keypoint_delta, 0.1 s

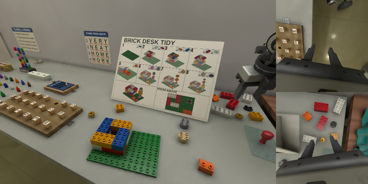R 390 235 383, 16 94 32, 98 -13 -12, 52. L -379 213 210, 0 100 0, -50 0 -87, 44. Base. Head 0 30. Camera 335, 0 50 87, 100 0 0

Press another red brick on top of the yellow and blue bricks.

R523512559510492523505498499 L500500500 B500500500 E499500
